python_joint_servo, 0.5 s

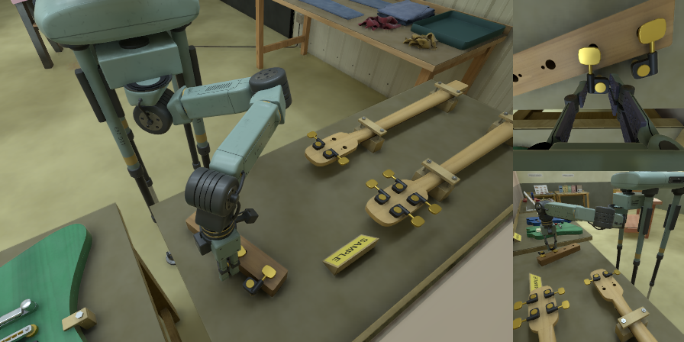R joints -56 107 84 104 72 90 -145, 711 6 62, 2 -3 -100, 99 10 2, 35. Torso joints 619. Base. Camera 1001 -50 665, -62 30 -73, 45 89 -1
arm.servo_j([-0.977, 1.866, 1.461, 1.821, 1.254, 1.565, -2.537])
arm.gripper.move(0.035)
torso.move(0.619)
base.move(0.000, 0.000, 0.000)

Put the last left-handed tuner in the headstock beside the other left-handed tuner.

arm.servo_j([-1.059, 1.924, 1.307, 1.822, 1.225, 1.656, -2.346])
arm.gripper.move(0.000)
